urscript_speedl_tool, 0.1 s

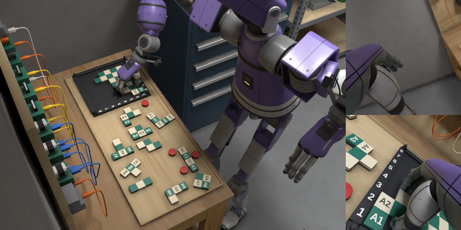R -158 1226 1144, -2 100 0, -86 -2 -50, 51, tips 15 14 124, 24 79 125, 7 79 126, -10 42 56. L 347 826 538, 0 100 0, 76 0 65, 96, tips 15 12 123, 21 -106 124, 4 -106 125, -13 -107 122. Base. Camera 1260, 2 77 63, 100 -2 0

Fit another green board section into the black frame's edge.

speedl(in_tool([0.014, -0.006, 0.020, 0.00, 0.00, 0.00]), a=5) # right
rq_move(160) # right
set_thumb([0.000, 0.000, 0.000]) # right
set_index([0.000, 0.000, 0.000]) # right
set_middle([0.000, 0.000, 0.000]) # right
set_ring([0.000, 0.000, 0.000]) # right
speedl(in_tool([0.000, 0.000, 0.000, 0.00, 0.00, 0.00]), a=5) # left
rq_move(0) # left
set_thumb([0.000, 0.000, 0.000]) # left
set_index([0.000, 0.000, 0.000]) # left
set_middle([0.000, 0.000, 0.000]) # left
set_ring([0.000, 0.000, 0.000]) # left
set_base([0.000, 0.000, 0.00])
